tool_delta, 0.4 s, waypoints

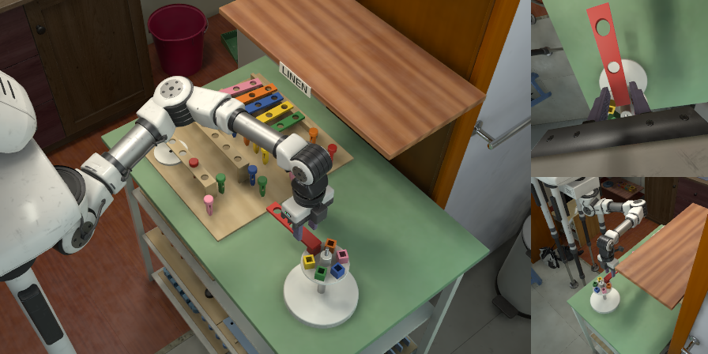R 98 1218 849, 0 100 0, 76 0 65, 35. Camera 1411, 1 77 63, 100 -1 0

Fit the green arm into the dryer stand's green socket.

R589533481499500527504
